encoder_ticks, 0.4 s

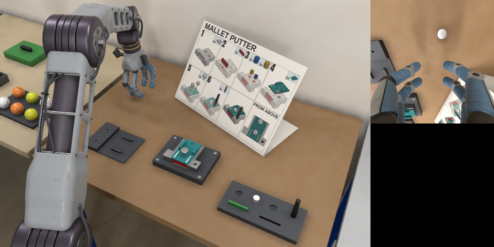R joints -22 41 74 -8 68 29, 927 210 93, 0 -15 -99, 100 -6 1, 44, tips 18 -30 147, 18 30 147, -18 30 146, -18 -30 146. Torso joints 332. Base. Camera 108 -421 842, 65 36 -67, 48 -88 -1
1802,2518,2887,1953,2825,2373,44,18,-30,147,18,30,147,-18,30,146,-18,-30,146,332,0,0,2048

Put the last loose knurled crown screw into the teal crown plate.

1770,2611,2766,1954,2847,2368,44,18,-30,147,18,30,147,-18,30,146,-18,-29,146,332,0,0,2048
